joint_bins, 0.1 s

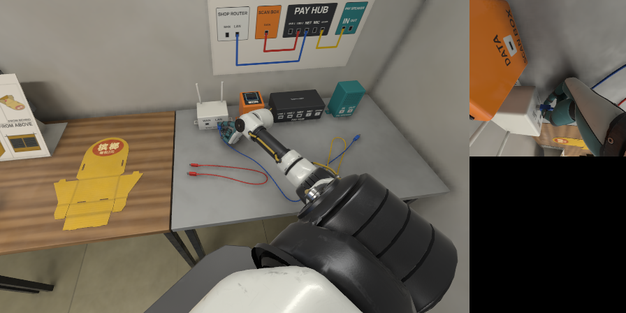R joints 10 37 83 55 -52 161, 557 -451 38, 97 20 -15, -17 7 -98, 0, tips 13 37 124, 16 59 126, 7 45 63, -10 43 56, -22 41 51. Torso joints 387. Base. Head -43 52. Camera 53 -56 662, 44 -42 -79, -68 -74 1

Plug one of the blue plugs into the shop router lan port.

128 129 126 137 131 124 1 128 128 128 128 128 128 128 128 128 128 128 128 128 128 128 128 128 128 128 128 128
